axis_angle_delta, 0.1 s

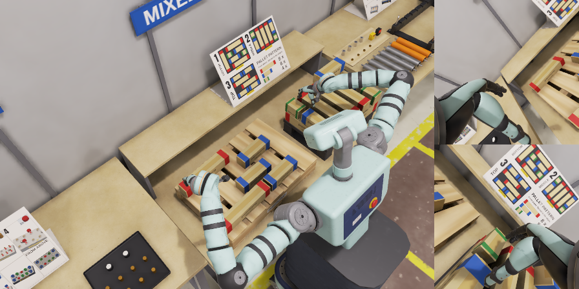R 511 -368 292, 0 0 -100, 100 -2 0, 76, tips 13 -5 105, 18 83 105, 3 83 105. L 396 398 495, 0 0 -100, -100 0 0, 81, tips 13 10 103, 18 -89 104, 3 -90 105. Base. Camera -234 722 1674, 50 -35 -80, -67 -74 -9

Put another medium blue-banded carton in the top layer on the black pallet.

right position: 1.2 5.3 -1.1; rotation: 0.10 0.29 0.95 0.4; gripper: 7.5; thumb: 0.0 0.0 0.0; index: 0.0 -0.1 0.0; middle: 0.0 0.0 0.0
left position: 0.0 0.0 0.0; rotation: -0.98 -0.15 -0.10 0.1
base: 0.0 0.0 0.0
